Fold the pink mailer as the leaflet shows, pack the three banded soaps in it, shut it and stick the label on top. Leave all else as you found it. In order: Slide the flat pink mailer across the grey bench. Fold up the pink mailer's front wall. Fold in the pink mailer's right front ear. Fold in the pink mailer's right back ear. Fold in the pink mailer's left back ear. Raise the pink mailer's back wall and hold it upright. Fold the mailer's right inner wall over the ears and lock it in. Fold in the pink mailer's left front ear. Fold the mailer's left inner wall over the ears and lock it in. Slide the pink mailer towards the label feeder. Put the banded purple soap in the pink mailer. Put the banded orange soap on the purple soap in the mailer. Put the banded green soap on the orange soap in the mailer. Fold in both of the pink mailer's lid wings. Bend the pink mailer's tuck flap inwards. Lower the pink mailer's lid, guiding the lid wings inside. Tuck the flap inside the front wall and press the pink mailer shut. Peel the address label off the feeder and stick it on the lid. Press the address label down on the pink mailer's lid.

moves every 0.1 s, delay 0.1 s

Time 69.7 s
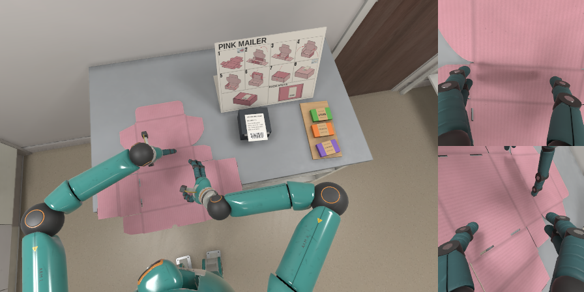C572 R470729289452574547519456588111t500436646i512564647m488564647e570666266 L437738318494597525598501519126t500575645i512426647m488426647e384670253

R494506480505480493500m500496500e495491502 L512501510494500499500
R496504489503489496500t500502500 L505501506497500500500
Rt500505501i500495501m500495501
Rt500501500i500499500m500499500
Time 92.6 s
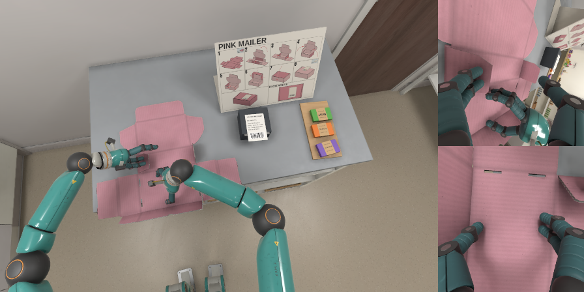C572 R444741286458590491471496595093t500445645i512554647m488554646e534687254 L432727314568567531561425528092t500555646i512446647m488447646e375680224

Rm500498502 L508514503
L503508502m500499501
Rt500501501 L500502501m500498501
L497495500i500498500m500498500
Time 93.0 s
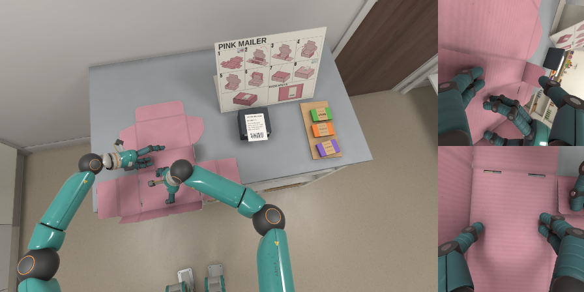C572 R444741286458590491471495596093t500444645i512554647m488554647e534687254 L436732315567567532560426528091t500555646i512447647m488448646e378682225

R501513499500500499500 L494487500m500497500
L488477499
L483471498e486480496
Rm500499500 L477470496498499499500
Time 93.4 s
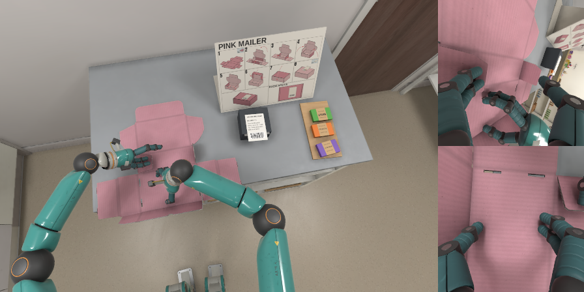C572 R444741286458590492471495595093t500444646i512554647m488554647e534687254 L433727314567567532560426528092t500555646i512446647m488446647e375679224

L472472494495497498500
Rt500502501 L463483491485490494500
R501513499 L457493488475483489500
L456501486469478486500
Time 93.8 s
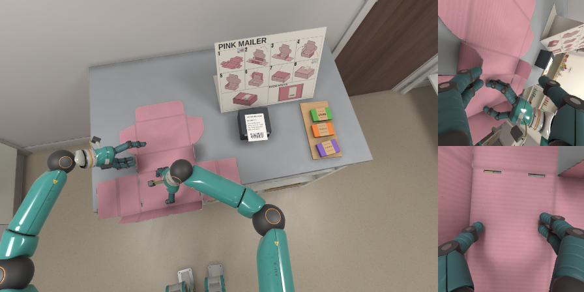C572 R444741286458590491471496595093t500444646i512554647m488554647e534686254 L421715311568567530555427541093t500555646i512446647m488445647e368672221

Rm500499501 L461504487467476485500
L476508490467476485500
L490512493467476486500t500501500
L497514495466476486500
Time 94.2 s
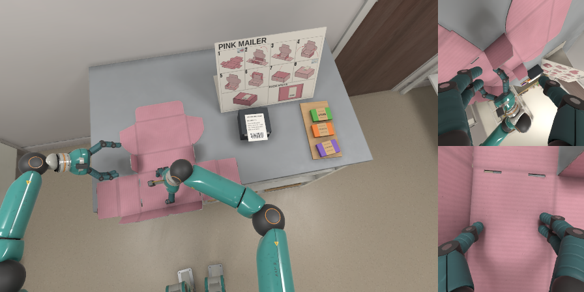C572 R444741286458590491471496595093t500445646i512554647m488554647e534686254 L405716305573565522518451585093t500555646i512445647m488445647e365672219

L498514496466476485500
L497514496467476485500
L497514495467476486500i500499500
L499515495469478487500
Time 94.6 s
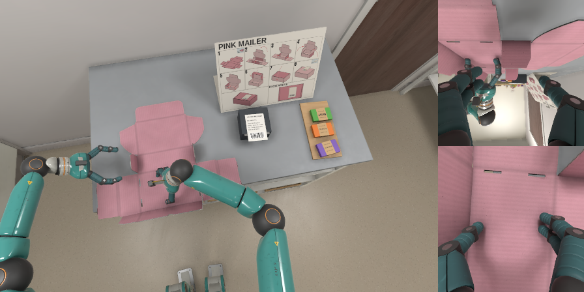C572 R444741286458590491471496595093t500445646i512554647m488554647e534686254 L404722303579559518477501597094t500556646i512445647m488445647e366676219

L501517497473481488500
L505522500482487492500
L508526502491493496500
Rt500502500m500499500 L509522503
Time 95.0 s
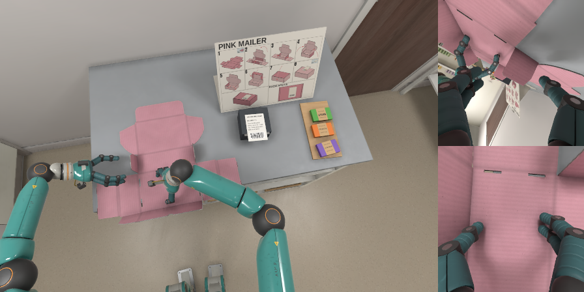C572 R444741286458590491471496595093t500445646i512554647m488554647e534686254 L405729301582553519455542578094t500556646i512445647m488445647e367681218

L507517502
L504509502
L501504501
hold
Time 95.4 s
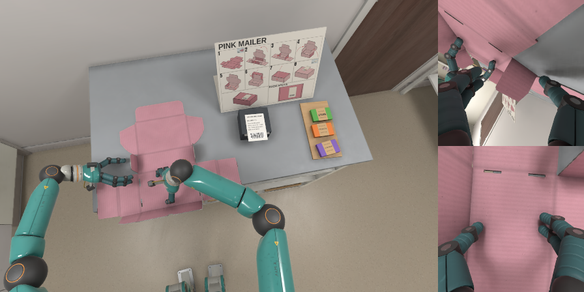C572 R444741286458590491471496595093t500445645i512554647m488554646e534687254 L408736301583553519454545576094t500556646i512445647m488445647e370685219

Rm500499501
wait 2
L500502501499500500500
hold
L500502502
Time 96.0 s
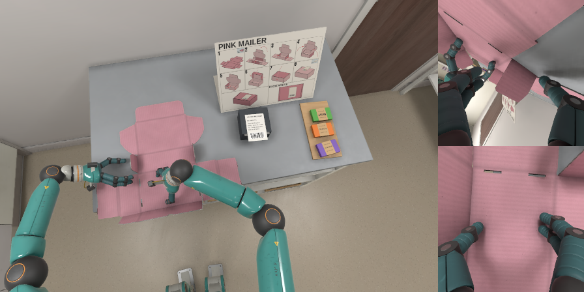C572 R444741285458590491471495595093t500445645i512554647m488554646e534687254 L408737301583553519454545576094t500556646i512445647m488445647e370685220

Rt500502501
Rm500499501
hold
R501512499502500500500
R501511498504500500500
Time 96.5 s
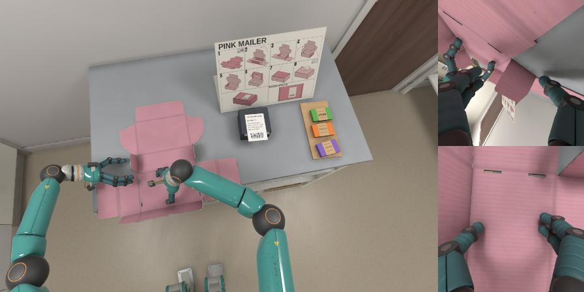C572 R444741286458590492471495595093t500445645i512554647m488554647e534687254 L408737302583553519454545576094t500556646i512445647m488445647e370685220

R501509498508500501500m500499501
R501507497512500502500
R501506496514500503500t500502502
R501505496514500504500
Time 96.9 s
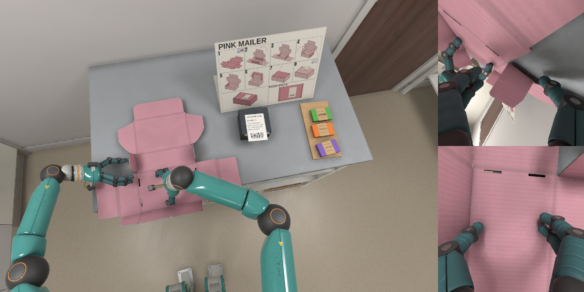C572 R444740285456590502471484594092t500445645i512554647m488554647e538686253 L408737302583553519454545576094t500556646i512445647m488445647e370685220

R500505497513500503500
R500506498511500502500t500501501m500499500
R500507499507501502500 L502502501
Rt500501500 L507502502
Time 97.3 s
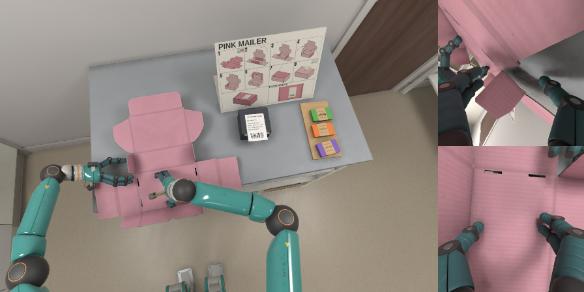C572 R445739284454587515471469591092t500445646i512554647m488554647e543686253 L408737302583553519454545576094t500556646i512445647m488445647e370685220

R499508501m500499499 L513503503
L519503504
Rt500501500 L522502505
L523501506
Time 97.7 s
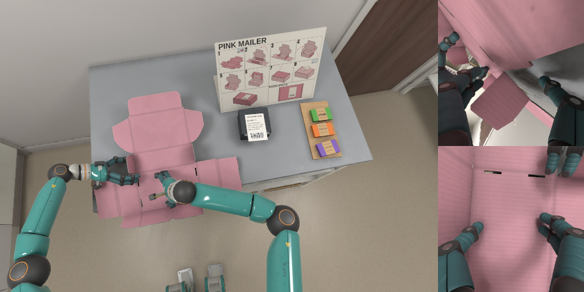C572 R445739284453587516472468590093t500445646i512554647m488554646e544686253 L415737303583553519454545576094t500556646i512445647m488445647e371686220

L520501506
L516502504
R500508501501500500500 L509502502m500499500
R500509502498500499500 L503502501
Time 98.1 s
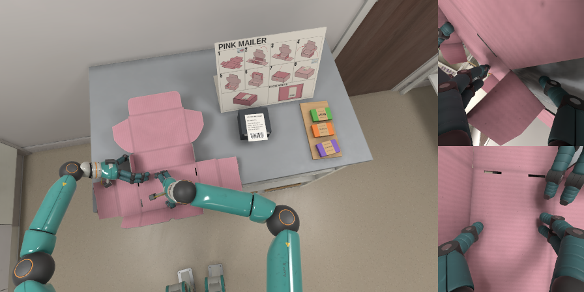C572 R445739284453587516472468590093t500444646i512554647m488554646e544686253 L423737304583553519454545576094t500556646i512445647m488445647e374686222

R500510503494501498500
R500511504491501498500
R499512504489501497500t500501500m500499501
R499514504489501497500
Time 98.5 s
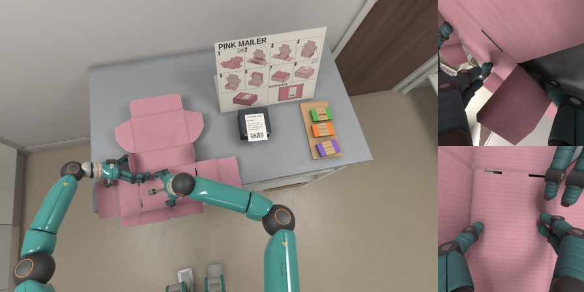C572 R444740284455589505471480594092t500445646i512554647m488554646e541686253 L424738304583553519454545576095t500557646i512445647m488445647e374686222

R500514503490501497500 L499500500502502500500
R500515502492501498500m500499501 L498499499505505501500
R501515501494501498500 L496499498508509501500
Rt500502501 L494499496511514501500t500498500
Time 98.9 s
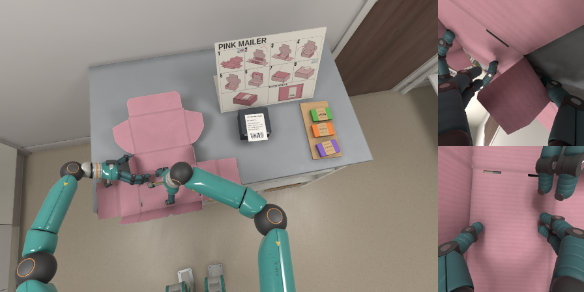C572 R444741285458590494471493595093t500444645i512554647m488553646e535686254 L423738303584552517458542580096t500558645i512445647m488445647e375687222

R501513499498500499500m500500501 L494500495513516502500
R501513499 L494500495514517503500t500497500
L495500496513513503500
L499500496510506503500
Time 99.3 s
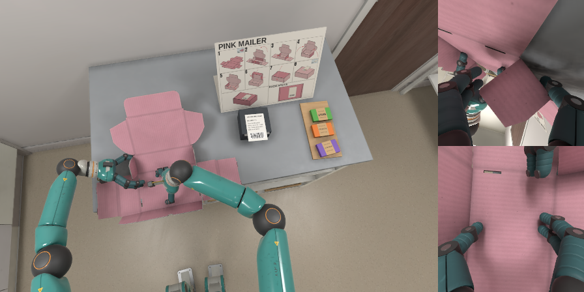C572 R444741286458590492471494595093t500444645i512554647m488554646e534686254 L420738301585552506478525594096t500558645i512445647m488445647e384687226

Rt500503501 L501500495509501503500
L502499494509500503500t500497501
L502500494509499504500e470493483
Rm500501502 L503501492512498505500t500496501e466492478
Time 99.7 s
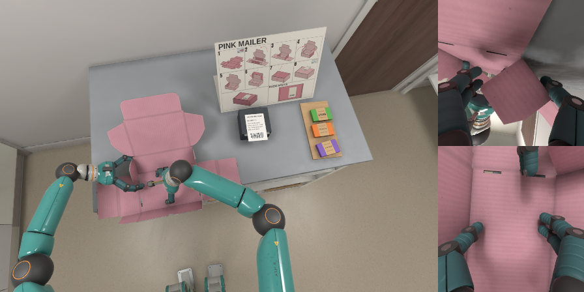C572 R444741286458590492471495595093t500444645i512554647m488554646e534686254 L420738298583554512479511597096t500558645i512445647m488445647e373687221

L505500487516497505500t500495501
L507501483518497505500
Rm500501501 L508501482519497505500
L507504485515498504500t500494501
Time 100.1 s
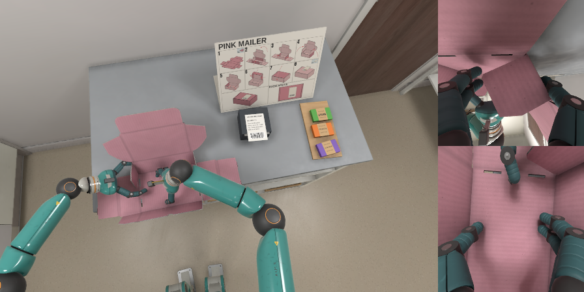C572 R444741285458590492471495595092t500445645i512554647m488554647e534686254 L422738293578555529474486596096t500558645i512445647m488445647e358684210

Rt500503501 L505506490508499502500
Rm500501500 L503509495504500501500
L502512497
L502513498
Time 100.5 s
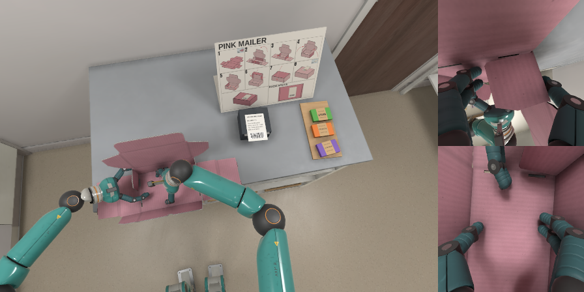C572 R444741285458590492471495595092t500445646i512554647m488554647e534686254 L423738290577552537473473592095t500557646i512445647m488445647e352685203

Rm500501500 L502515499t500495500
L501515499
L501515498
hold
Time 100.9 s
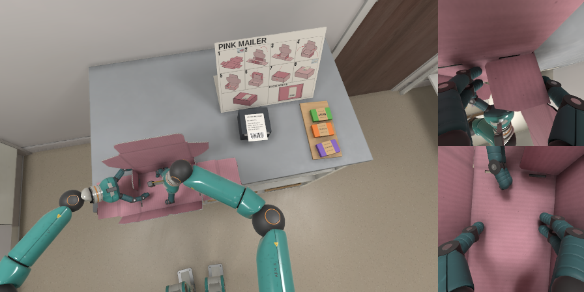C572 R444741285458590491470496595092t500446646i512554647m488555647e533686254 L423739290577552536473475593094t500556645i512445646m488445647e353686204

Rt500501500 Lt500496501i500498501
hold
R500508500m500499500
R500501500t500500501 Li500497501
R502486501
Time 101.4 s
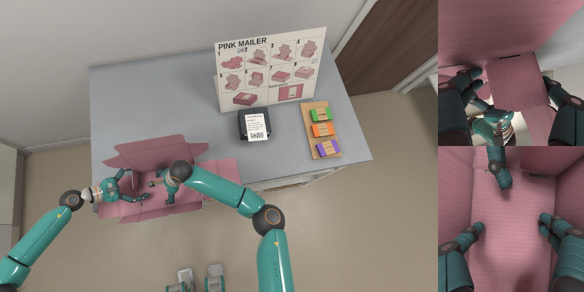C572 R444741285458591491470496595092t500446645i512554647m488556646e534686254 L423739290577552536473475593094t500556645i512446646m488445647e353686204

R505467501m500498501 Li500497501
R510452502501502501500t500499500m500499500 Lt500497501i500497501
R516449501500503500500
R528457501500510500500t500499499
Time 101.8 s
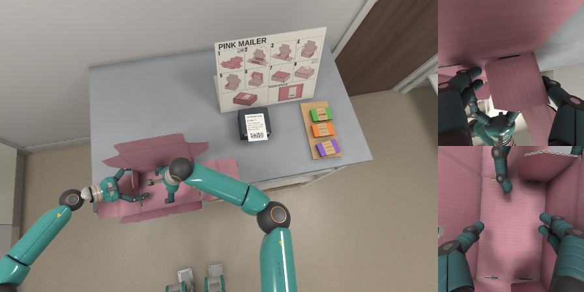C572 R447729285458591492471495596092t500446646i512554647m488554647e537680255 L423739291578552536473476593094t500555646i512445646m488445647e352686204

R541472501501519501500 Li500497501
R552484502502526502500
R556489502503530502500 Lt500498500
R557493502503531501500
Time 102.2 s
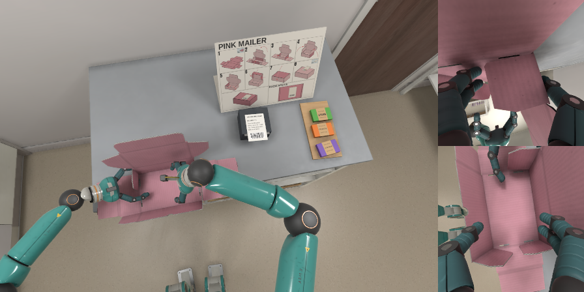C572 R464714285457590506498492600092t500445645i512554647m488554646e557672252 L423738291577552536473475593094t500556646i512445647m488445647e353686204

R558498502502530501500t500501500i500499500m500499500
R558503503502529502500
R558507503502528502500t500502500i500498500 Lt500498500
R558509503502526501500t500503500i500498500m500497500
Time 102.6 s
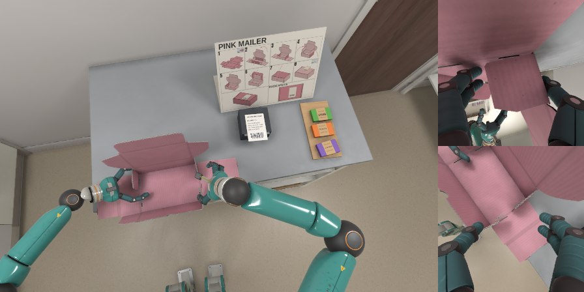C572 R486712286462589526537489592092t500445645i512554647m488554646e580667240 L423739291578552536474476593094t500556646i512445647m488445647e353686204

R556509503502524501500t500501500i500499500m500499500
R548513502507513500500t500502500i500498500m500497500 Li500496501
R539519501513497497500t500500501m500499500 Lt500498500
R530524499517481495500t500502500i500498500m500497500 Li500496500
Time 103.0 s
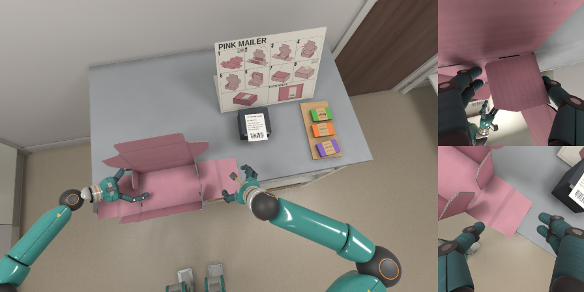C572 R514716287473585545569484571088t500447645i512553647m488552646e595664224 L423739291578552536474476593094t500556645i512445647m488445647e353685204

R523526498521471493500t500501500i500499500m500500501
R518524498519471494500m500500501 Li500495500
R512518499514477495500m500501500
R507511500509487497500
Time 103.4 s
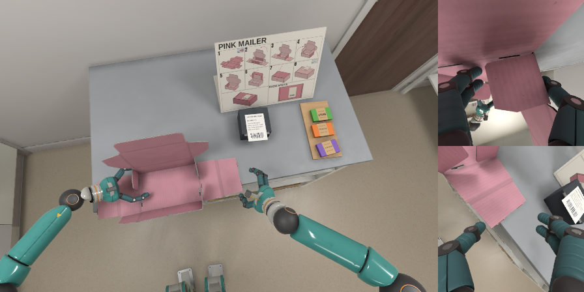C572 R525726286462573557539457581086t500449645i512551646m488551647e604660210 L423739290578552535474476593094t500556645i512445647m488445647e353686204

R502505501
Lt500499501i500495500
hold
R500501501 Li500494500
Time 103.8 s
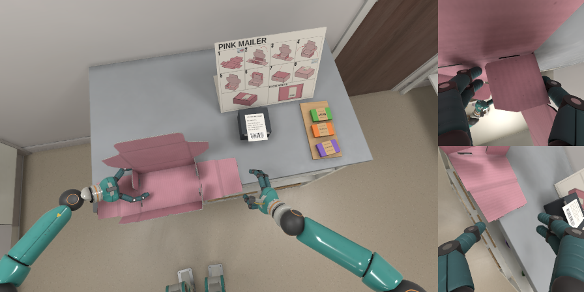C572 R527729286458569558528449581086t500449645i512551646m488551647e605660208 L423739291578552535474476593094t500556645i512445647m488445647e353685204

hold
R500504501 Lt500497500
R499513502
R499524502
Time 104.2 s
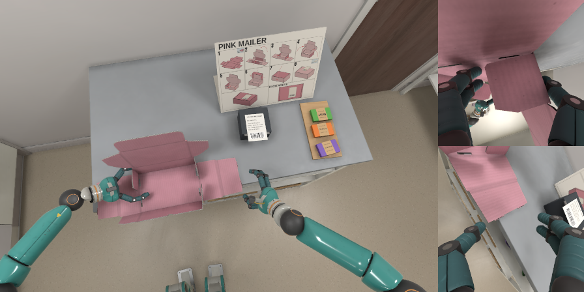C572 R527729286458569558528449581086t500449645i512551646m488551647e605660208 L423739291578552536473476593096t500558646i512445647m488445647e353686204

R499534503 Lt500497500
R496535506e495525510
R492525513500499500500
R489511519
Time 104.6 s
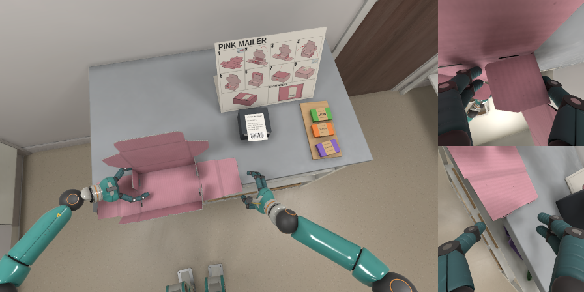C572 R526741287458570558529449581086t500449645i512551646m488551647e604670211 L423739291578552536473476593095t500557645i512445647m488445647e353686204

R489502520
R491494516 Li500494500
R495482509
R498474504499502501500t500499500
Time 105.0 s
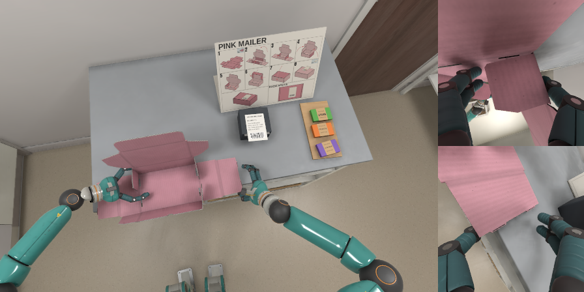C572 R521744295457569558528449582086t500448645i512551646m488551647e600674218 L423739291578552536474476593095t500556645i512445646m488445647e353685204

R499471503497505504500
R499473504492509509500t500498500i500501500m500501500
R499476504486516517500
R498480503482522522500t500497500i500503500m500503500
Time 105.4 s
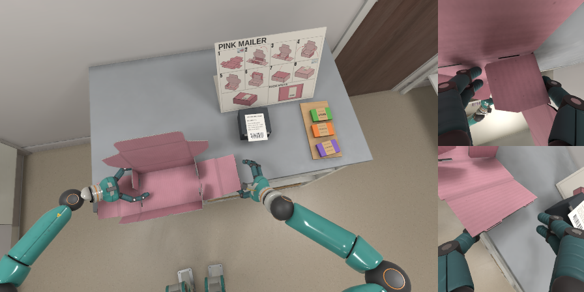C572 R521732297457570557537456582088t500447645i512551646m488551647e600667217 L423739291578552536473476593095t500556645i512445646m488445647e353686204

R496487499480525522500
R494493495479526521500t500497500i500503500m500503500
R492498492479526520500
R491500490479526520500t500497500i500503500m500503500 Lt500498501
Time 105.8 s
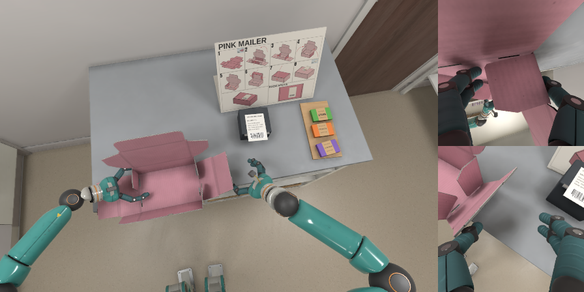C572 R519725296453570553573498568093t500444645i512554647m488554647e601666216 L423739291578552536473476593095t500556645i512445646m488445647e353686204

R491500489479526520500e500502500
R490500489479527519500t500497500i500503500m500503500e500502501
R487499489479527518500
R484499488478526519500t500497500
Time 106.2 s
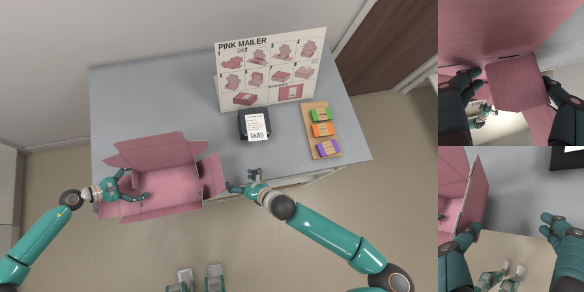C572 R515725291451572549587539529098t500441645i512556647m488556647e601667216 L423739291578552536473476593095t500557646i512445646m488445647e352686204

R483498488477526519500
R483498487477527518500t500497500i500501500m500501500 Lt500497500
R482498487478526518500 Li500493500
R482498488478526518500i500502500m500502500
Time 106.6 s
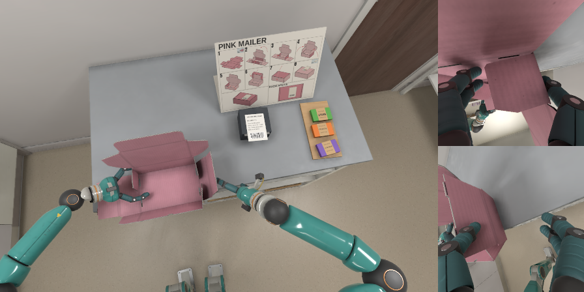C572 R509724286449573545576563484101t500440646i512557647m488557647e600671218 L423739291578552536473476593095t500557646i512445646m488445647e352686204

R482498488477526518500t500498499
R482499487477527518500t500497499i500502500m500502500e496511504
R482499487477527518500
R482498488479526518500t500497500i500502500m500502500
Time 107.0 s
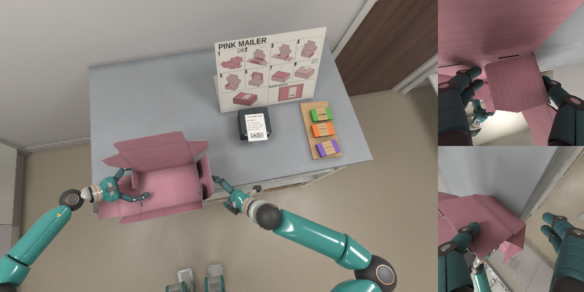C572 R500723279445573540536564432104t500438645i512559647m488559647e598677220 L423739291578552536473476593095t500556646i512444646m488445647e352686204

R481499488481524516500
R478499492485521511500i500501500
R472499499494516501500
R471499506501511494500t500502501
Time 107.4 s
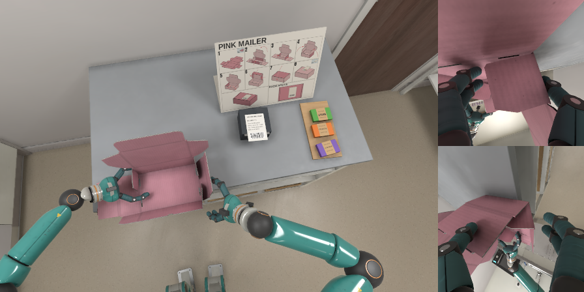C572 R491722274442571540494545411109t500434645i512561647m488561647e594685223 L423739291577552536473476593095t500556646i512445647m488445647e353686204

R478499512502505492500 Lt500498500
R486500517501501492500t500502501e476497522
R490502519500499492500t500502500m500499500
R491502517499499493500t500503500i500499500m500498500
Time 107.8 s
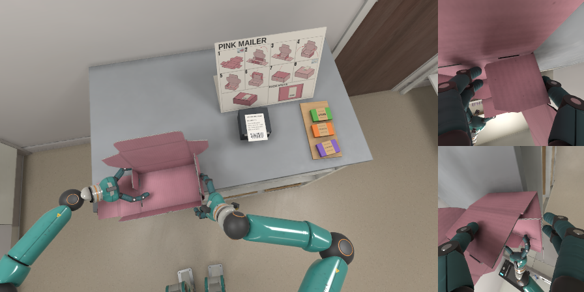C572 R482721277453575546489547412108t500436646i512561647m488562647e580690235 L423739291578552536473476593095t500556645i512445647m488445647e353686204

R492501513499499495500t500507501i500496501m500495501
R495500509500499496500t500507501i500494501m500494501
R497501505t500505501i500495501
hold
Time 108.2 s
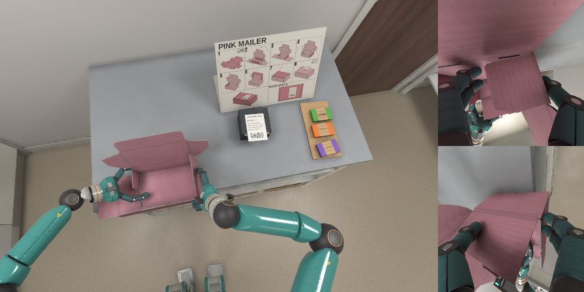C572 R479721283460580545495547412101t500442646i512559647m488560647e574688240 L423739291578552536473476593095t500556645i512445647m488445647e353686204

Rt500501500
Rt500499500i500498500m500498500 Lt500498501
R499501502500499500500t500498499i500499500m500499500
R497501503499497499500
R495501503498494497500t500498499m500500501
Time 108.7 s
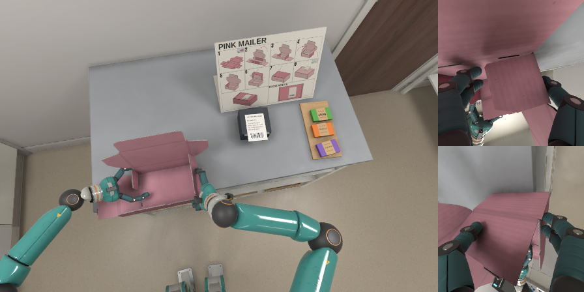C572 R478722284460581544497546411101t500442646i512559647m488559647e573688241 L423739291578552536473476593095t500557646i512445647m488445647e353686204

R493502503497490495500t500498500i500499500
R491504503496487494500
R491506504493487493500t500498500i500499500
R492507504491488493500i500499500m500500499
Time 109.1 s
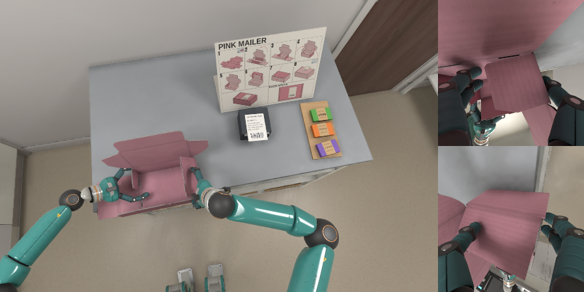C572 R476723284461586533514541410103t500440646i512560647m488560647e570686243 L423739291577552536473476593095t500557646i512445647m488445647e353686204

R493509504490491492500 Lt500497500
R495509504490494492500
R497508504492497493500
R498507503494498495500 Li500492500
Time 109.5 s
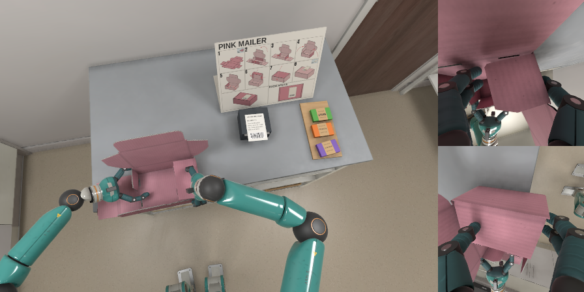C572 R473725285467593516528526408104t500440646i512561646m488559647e562683248 L423739291577552536473476593095t500557645i512445647m488445647e353686204

hold
hold
hold
R502504502499497499500
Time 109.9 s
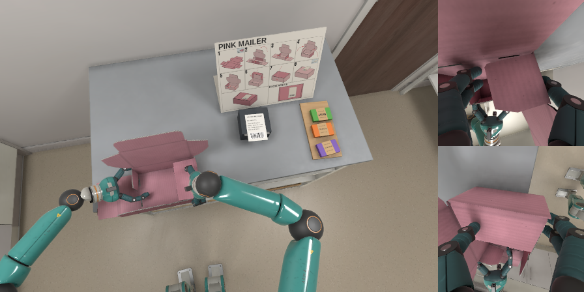C572 R473726285470594513530523407105t500439645i512562646m488560646e559683249 L423739291578552536473476593095t500557645i512445647m488445647e353686204

R503505502500494499500t500498500i500499500m500502500
R505505503500491499500t500496500i500502500m500504500
R507506503500487499500i500502501m500504500
R510506506500481500500t500495500i500504501m500506500
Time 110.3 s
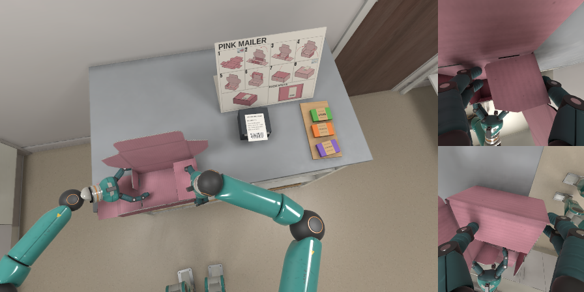C572 R474726285470595512537523410109t500437645i512564646m488561647e560683249 L423739291578552536473476593095t500556645i512445647m488445647e353686204

R511505508499479501500t500498500i500500501m500502500
R508504507500484501500
R503504506501491500500t500503500i500495500m500496500 Li500491499
R501504506501495499500t500508501i500496501m500496501
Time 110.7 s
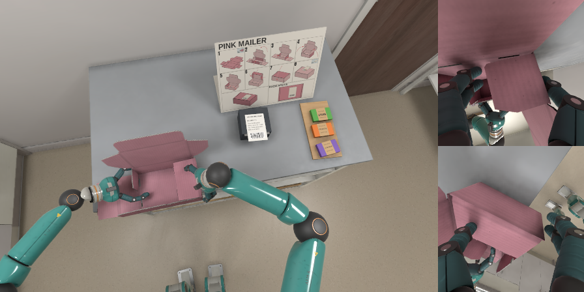C572 R478727288466594506560526424115t500434645i512566647m488565647e562683248 L423739291578552536473476593095t500556645i512445647m488445647e353686204

R500503505501497499500t500516502i500490502m500490502
R499503504502498498500t500526502i500484503m500483503
R499504504502498498500t500528501i500482502m500481502 L502515497
R500504503502497498500t500529499i500481501m500481501
